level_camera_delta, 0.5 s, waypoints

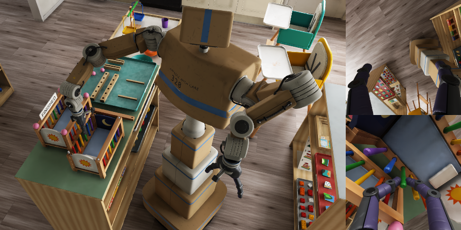R -437 1290 982, 1 100 -1, 51 -1 -86, 7, tips 0 -12 146, 0 11 146. L 222 984 523, 0 100 0, -74 0 67, 126, tips 0 75 146, 0 -74 147. Base. Camera 1439, 3 76 65, 100 -4 0

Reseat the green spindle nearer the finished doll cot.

R500501500500500500506t500497500i500503500 L500500500
